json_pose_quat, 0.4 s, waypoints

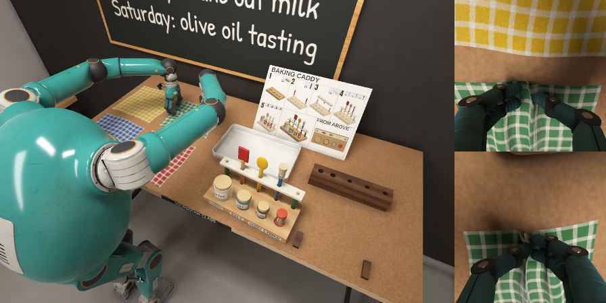R 629 -100 16, -1 0 -100, -100 -4 1, 0, tips 0 -6 142, 12 9 145, -12 8 144. L 624 103 14, -1 1 -100, 100 3 -1, 16, tips 0 14 140, 12 -20 143, -12 -20 143. Base. Camera -193 -674 828, 61 35 -71, 50 -87 0
{"right": {"position": [0.629, -0.100, 0.016], "rotation": [0.005, 0.721, -0.693, -0.004], "gripper": 0.000, "thumb": [0.000, -0.006, 0.142], "index": [0.012, 0.009, 0.145], "middle": [-0.012, 0.008, 0.144]}, "left": {"position": [0.624, 0.103, 0.014], "rotation": [0.006, -0.695, -0.719, 0.002], "gripper": 0.016, "thumb": [0.000, 0.014, 0.140], "index": [0.012, -0.020, 0.143], "middle": [-0.012, -0.020, 0.143]}, "base": [0.000, 0.000, 0.000]}

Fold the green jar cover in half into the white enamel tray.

{"right": {"position": [0.629, -0.100, 0.014], "rotation": [0.003, 0.716, -0.698, -0.002], "thumb": [0.000, 0.014, 0.130], "index": [0.012, -0.008, 0.136], "middle": [-0.012, -0.008, 0.137]}, "left": {"position": [0.624, 0.102, 0.015], "rotation": [0.003, -0.695, -0.719, 0.000], "gripper": 0.049, "thumb": [0.000, 0.034, 0.146], "index": [0.012, -0.033, 0.147], "middle": [-0.012, -0.033, 0.147]}}
